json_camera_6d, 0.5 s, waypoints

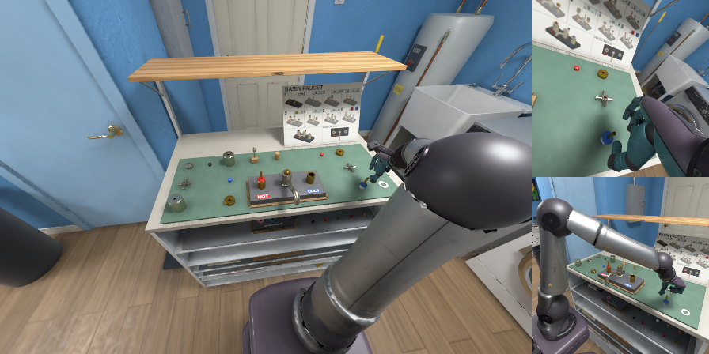R 410 -9 698, -12 66 74, 37 -67 65, 26, tips 16 18 106, 16 76 107, 6 43 74, -10 40 66, -21 39 60. Base. Head -7 46. Camera 580, 0 -70 -72
{"arm": {"position": [0.410, -0.009, 0.698], "rotation": [-0.922, -0.350, 0.162, 0.367, -0.666, 0.649], "gripper": 0.026, "thumb": [0.016, 0.018, 0.106], "index": [0.016, 0.076, 0.107], "middle": [0.006, 0.043, 0.074], "ring": [-0.010, 0.040, 0.066], "little": [-0.021, 0.039, 0.060]}, "base": [0.000, 0.000, 0.000], "head": [-0.130, 0.800]}

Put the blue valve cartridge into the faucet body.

{"arm": {"position": [0.409, 0.036, 0.744], "rotation": [-0.920, -0.353, 0.170, 0.374, -0.666, 0.645], "gripper": 0.027, "thumb": [0.016, 0.018, 0.107], "index": [0.016, 0.076, 0.107], "middle": [0.006, 0.043, 0.074], "ring": [-0.010, 0.040, 0.065], "little": [-0.021, 0.039, 0.059]}, "base": [0.000, 0.000, 0.000], "head": [-0.130, 0.800]}
